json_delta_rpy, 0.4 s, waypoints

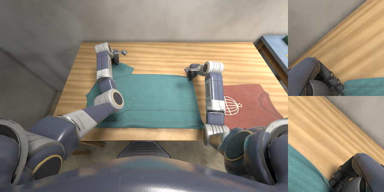R 572 -308 816, 0 0 -100, 100 0 0, 7, tips 15 28 125, 21 53 126, 4 48 126, -13 47 121, -27 49 110. L 700 194 817, 1 0 -100, -100 0 -1, 0, tips 14 -38 125, 21 -51 126, 4 -50 126, -13 -53 121, -28 -51 109. Base. Head 0 62. Camera 96 0 1433, 47 0 -88, 0 -100 0

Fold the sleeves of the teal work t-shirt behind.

{"right": {"position": {"x": -0.5, "y": 0.3, "z": -4.8}, "rotation": {"roll": 0.3, "pitch": -0.4, "yaw": 0.0}, "grip": 0.00, "thumb": {"thumb_x": 2.0, "thumb_y": 23.0, "thumb_z": -6.9}, "index": {"index_x": -1.0, "index_y": -11.9, "index_z": -4.4}, "middle": {"middle_x": 1.0, "middle_y": -6.5, "middle_z": -3.6}, "ring": {"ring_x": 0.0, "ring_y": 0.2, "ring_z": -0.1}, "little": {"little_x": 0.3, "little_y": -0.4, "little_z": -0.1}}, "left": {"position": {"x": -0.8, "y": 0.1, "z": -3.7}, "rotation": {"roll": 0.0, "pitch": 0.1, "yaw": 0.0}, "thumb": {"thumb_x": 5.1, "thumb_y": -40.5, "thumb_z": -20.6}, "index": {"index_x": -2.1, "index_y": 20.4, "index_z": -10.5}, "middle": {"middle_x": 0.9, "middle_y": 8.5, "middle_z": -6.3}, "ring": {"ring_x": 0.0, "ring_y": 6.1, "ring_z": 0.0}, "little": {"little_x": 0.3, "little_y": 1.4, "little_z": -0.1}}, "base": {"forward": 0.5, "left": -0.3, "turn_left": 0.0}}
